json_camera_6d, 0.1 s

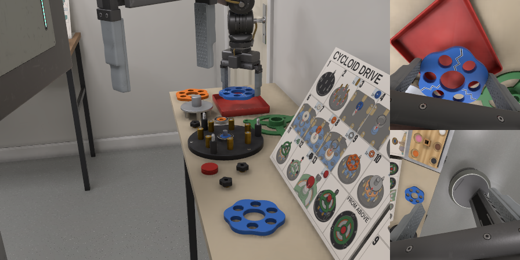R -33 -70 519, 5 92 38, -74 29 -61, 110. L 144 -127 1451, 5 92 38, 78 20 -59, 109. Base. Camera 511, -5 -92 -38
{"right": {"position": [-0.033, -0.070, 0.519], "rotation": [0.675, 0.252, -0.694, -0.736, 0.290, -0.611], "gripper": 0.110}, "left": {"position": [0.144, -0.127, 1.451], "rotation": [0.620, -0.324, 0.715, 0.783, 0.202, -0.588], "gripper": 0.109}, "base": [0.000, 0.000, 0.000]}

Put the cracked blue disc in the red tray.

{"right": {"position": [-0.033, -0.070, 0.519], "rotation": [0.675, 0.253, -0.693, -0.736, 0.290, -0.611], "gripper": 0.110}, "left": {"position": [0.149, -0.123, 1.475], "rotation": [0.656, -0.322, 0.682, 0.753, 0.217, -0.622], "gripper": 0.100}, "base": [0.000, 0.000, 0.000]}
